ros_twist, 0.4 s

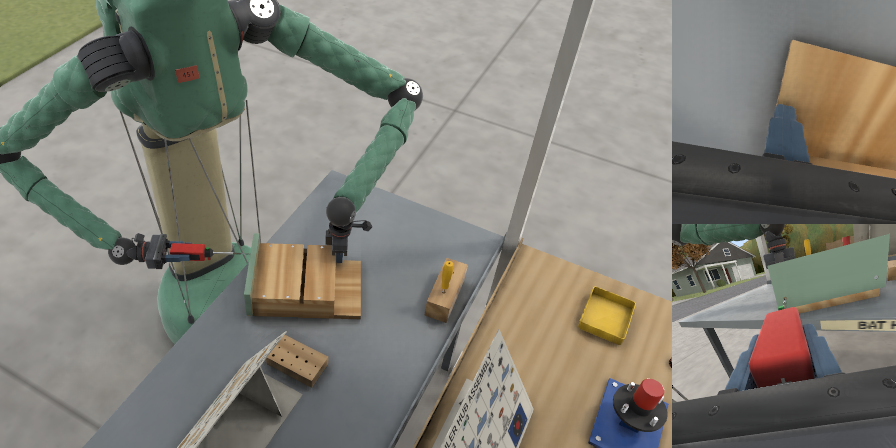R 346 -219 46, 60 80 3, 80 -60 0, 42. L 638 168 36, 0 0 -100, 80 -61 0, 0. Base. Camera 1763 -688 1612, -57 42 -71, 58 81 2

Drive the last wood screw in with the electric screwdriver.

right_twist: {linear: {x: 0.012, y: 0.017, z: -0.002}, angular: {x: 0.00, y: 0.00, z: 0.00}}
right_gripper: {position: 0.032}
left_twist: {linear: {x: 0.000, y: 0.000, z: 0.000}, angular: {x: 0.00, y: 0.00, z: 0.00}}
left_gripper: {position: 0.000}
cmd_vel: {linear: {x: 0.000, y: 0.000}, angular: {z: 0.000}}
